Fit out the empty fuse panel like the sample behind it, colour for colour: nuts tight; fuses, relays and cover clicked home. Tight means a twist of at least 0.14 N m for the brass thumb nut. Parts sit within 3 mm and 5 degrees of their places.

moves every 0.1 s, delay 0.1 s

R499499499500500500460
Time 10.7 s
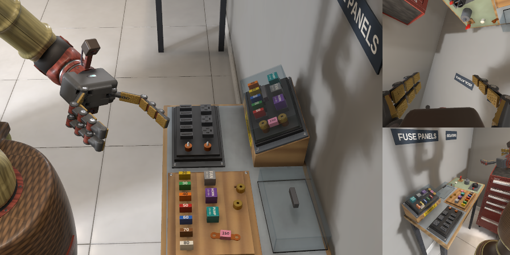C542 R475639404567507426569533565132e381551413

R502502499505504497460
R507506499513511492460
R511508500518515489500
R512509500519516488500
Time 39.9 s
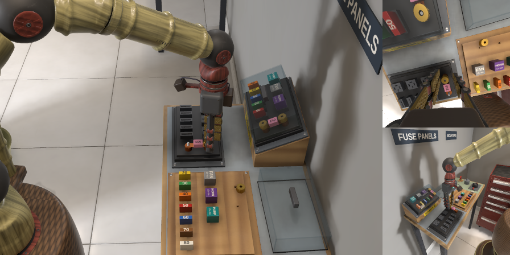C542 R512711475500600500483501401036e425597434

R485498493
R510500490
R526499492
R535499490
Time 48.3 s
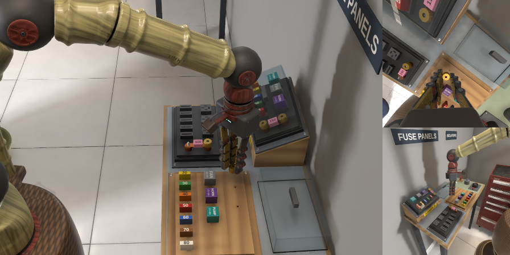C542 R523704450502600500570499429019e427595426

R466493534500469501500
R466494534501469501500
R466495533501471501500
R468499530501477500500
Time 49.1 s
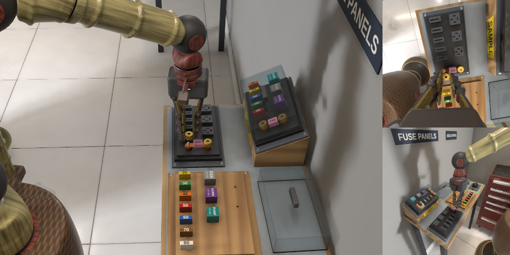C542 R498703475502600500600498491019e413591431

hold
R499498499501500499500
hold
hold
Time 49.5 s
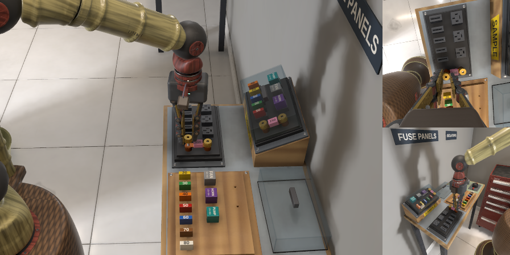C542 R497706476501600500600499491019e414591431

R500500499
R500501499500501500500
R499502499
R499502499
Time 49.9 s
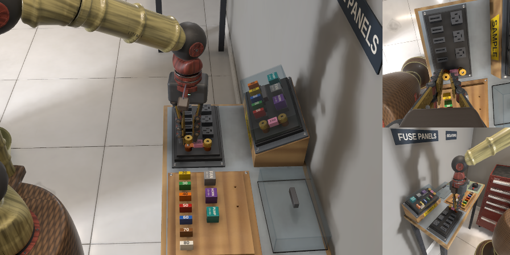C542 R497707476501600501600499491019e414591431

R499503499
R499503499
R499502499
R499501499500504500500
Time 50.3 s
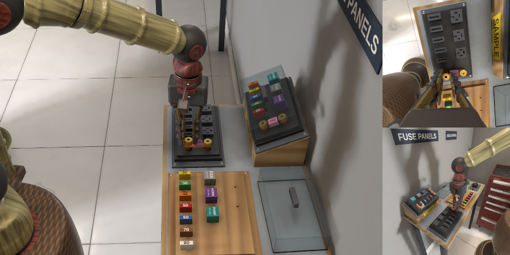C542 R498709476501600501600499490019e415592432

R499499499500523500500
R499499499500544500500
R499499499500554501500
R499499498501556501500
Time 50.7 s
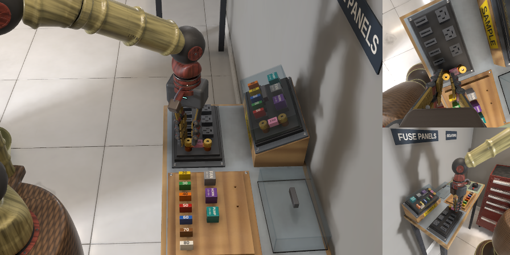C542 R497709476502600500591498459019e415592432

R499499498501557501500
R499499499501553501500
R499499499500533500500
R499499499501512500500
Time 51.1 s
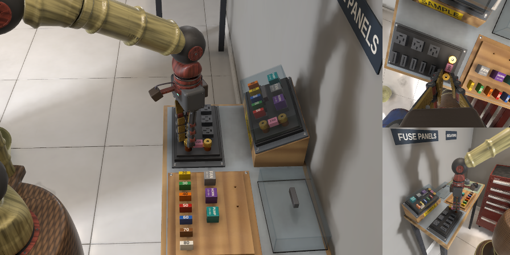C542 R497709476501600500533500406019e415592432

R500499499501502500500
hold
R500499499500500500517
Re500505500
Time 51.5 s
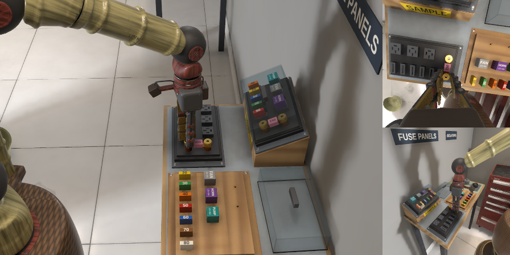C542 R497709476501600500522500402019e415592432

hold
hold
hold
hold
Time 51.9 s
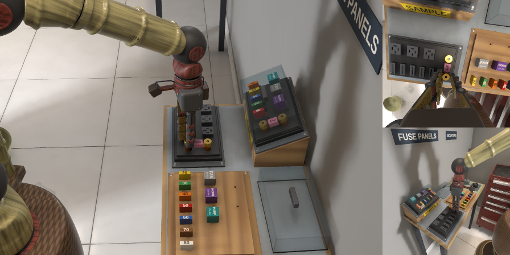C542 R498710476501600500522500402024e415592432

R498498499
hold
R496498499
R488501496
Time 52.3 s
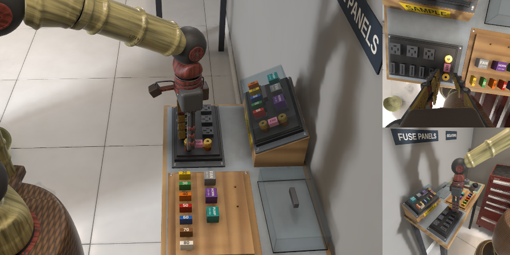C542 R497710476501600500522500402036e415592432

R479503492
R482502489
R494499489
R512499495
